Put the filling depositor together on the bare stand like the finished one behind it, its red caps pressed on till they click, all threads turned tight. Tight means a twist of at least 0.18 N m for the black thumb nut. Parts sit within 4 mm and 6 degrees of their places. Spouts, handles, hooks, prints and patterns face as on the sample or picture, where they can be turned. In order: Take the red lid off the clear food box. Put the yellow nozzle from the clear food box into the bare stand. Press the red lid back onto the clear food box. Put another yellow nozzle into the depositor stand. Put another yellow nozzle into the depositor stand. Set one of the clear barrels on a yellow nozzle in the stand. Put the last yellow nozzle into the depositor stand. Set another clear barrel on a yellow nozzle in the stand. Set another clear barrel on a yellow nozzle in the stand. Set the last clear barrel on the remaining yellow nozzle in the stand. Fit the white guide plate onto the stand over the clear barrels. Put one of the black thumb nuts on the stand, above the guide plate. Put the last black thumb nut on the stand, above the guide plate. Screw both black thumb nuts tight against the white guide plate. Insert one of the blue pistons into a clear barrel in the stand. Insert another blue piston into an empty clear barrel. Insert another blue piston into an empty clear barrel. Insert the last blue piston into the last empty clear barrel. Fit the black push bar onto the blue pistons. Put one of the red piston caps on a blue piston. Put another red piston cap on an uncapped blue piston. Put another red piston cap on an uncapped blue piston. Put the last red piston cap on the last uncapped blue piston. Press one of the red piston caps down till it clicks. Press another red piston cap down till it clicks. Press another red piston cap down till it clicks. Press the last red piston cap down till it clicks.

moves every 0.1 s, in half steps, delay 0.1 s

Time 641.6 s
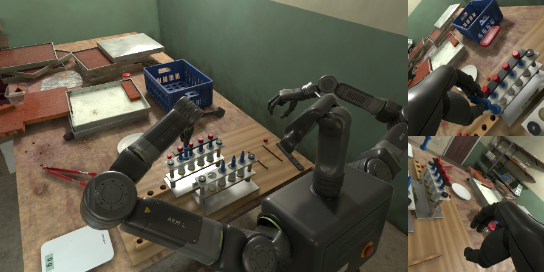C538 R580654483467594506407466517035t515521625i523572625m506572625r490540566l479539560e682634438 L489645425498600505522505403007t515464624i524442625m506442624r490458556l478459551e455603329

L601548475499532498500t502483494i498509497m500508497e503498523
L585560480499526498500t503480492i498510496m500509495
L557552486499516498500t503481492
L526528491t502482493m499509496
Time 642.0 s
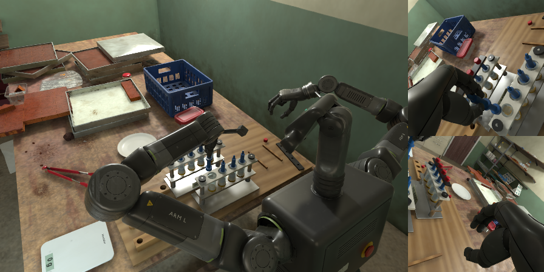C538 R580654483466594506407466517035t515521625i523572625m506572625r490540566l479539560e682634438 L509656420499600505501505400006t515463623i524442625m506442624r490457556l478458550e456603335

L505506496502502499500
hold
hold
hold
